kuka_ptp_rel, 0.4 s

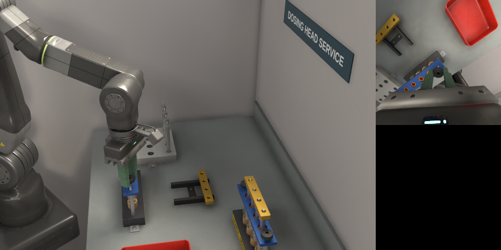R joints 55 13 96 0 71 -167, 219 -339 143, 0 1 -100, -92 -38 0, 24. Torso joints 383. Camera -255 -1082 809, 58 64 -51, 73 -68 -2

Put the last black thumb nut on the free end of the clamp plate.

PTP_REL {A1 -0.08, A2 0.18, A3 0.02, A4 0.00, A5 -0.20, A6 0.08}
GRIP(0.4)
